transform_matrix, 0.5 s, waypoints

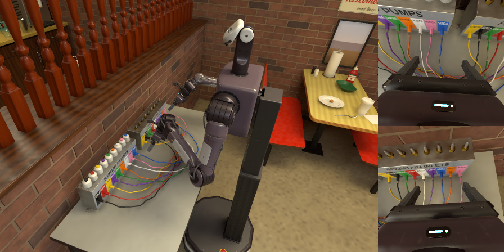R 505 -319 992, 59 2 -81, 3 -100 0, 110. L 459 78 964, 43 1 -90, 2 -100 0, 110. Base. Camera -48 1010 1878, 24 -76 -60, -94 -34 5
right matrix: 0.807 0.032 0.590 0.505 0.024 -0.999 0.022 -0.319 0.590 -0.004 -0.807 0.992; gripper: 0.110
left matrix: 0.903 0.025 0.429 0.459 0.023 -1.000 0.009 0.078 0.430 0.002 -0.903 0.964; gripper: 0.110
base: 0.000 0.000 0.000

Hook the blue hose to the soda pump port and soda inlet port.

done
